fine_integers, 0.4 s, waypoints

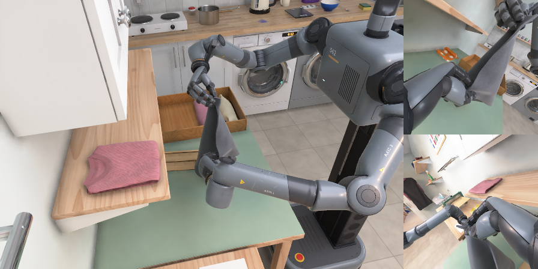R 554 -31 1190, -43 76 -49, 86 50 2, 0, tips 16 36 125, 24 51 125, 6 49 125, -14 43 56. L 546 58 1006, -64 -62 -46, -71 70 3, 0, tips 17 -40 122, 25 -59 124, 6 -55 123, -14 -43 56. Base. Camera 714 732 1699, -12 -76 -64, -98 19 -5
55375,-3134,119005,-10617,-18655,-6435,0,1611,3596,12455,2377,5051,12496,560,4865,12537,-1354,4263,5645,54638,5849,100558,8161,-19127,4566,7,1676,-4032,12223,2456,-5863,12414,560,-5515,12340,-1354,-4259,5601,0,0,0

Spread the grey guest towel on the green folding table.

56501,-2956,118730,-11334,-18185,-7244,0,1885,5998,11605,2295,3860,12058,560,3770,11934,-1340,4234,5667,56018,9507,102587,10190,-19867,4539,0,1892,-5397,11717,2354,-5046,12106,560,-4830,12019,-1342,-4244,5616,1,0,2
